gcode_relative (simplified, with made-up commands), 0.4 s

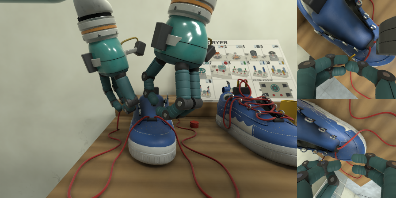R 420 -18 97, 22 25 -94, -79 -52 -32, 18, tips 0 -18 129, 12 17 130, -12 17 131. L 469 50 84, 31 -19 -93, -81 -57 -15, 0, tips 0 6 129, 12 -5 131, -12 -8 129. Base. Head 0 10. Camera 187 0 159, 98 0 -17, 0 -100 0

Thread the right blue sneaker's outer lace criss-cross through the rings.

T1 G91 G1 X3.9 Y3.8 Z-10.5 A0.0 B0.0 C0.0 S17.7
T2 G91 G1 X2.9 Y0.2 Z-10.3 A0.0 B0.1 C-0.3 S0.0
